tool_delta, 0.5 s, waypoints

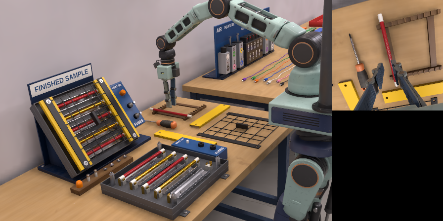R -30 637 1771, 0 100 -1, 56 0 83, 24. Base. Camera 714, -3 36 93, 100 8 0

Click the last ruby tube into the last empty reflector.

R506510503500501503500 B500500500
